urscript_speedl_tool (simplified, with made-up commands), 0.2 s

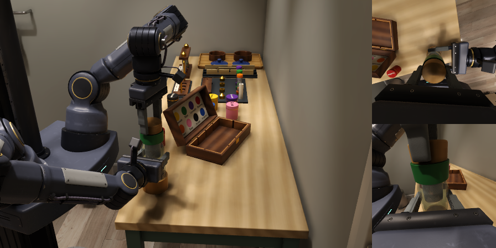R -101 566 912, 27 18 95, 96 0 -28, 63. L -103 467 907, 0 100 0, -46 0 -89, 57. Base. Camera 672, -1 46 89, 100 2 0

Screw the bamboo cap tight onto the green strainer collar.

right: speedl(in_tool([0.000, 0.000, 0.000, 0.00, 0.00, 0.00]), a=5)
right: rq_move(132)
left: speedl(in_tool([0.000, 0.000, 0.000, 0.00, 0.00, 1.98]), a=5)
left: rq_move(136)
set_base([0.000, 0.000, 0.00])
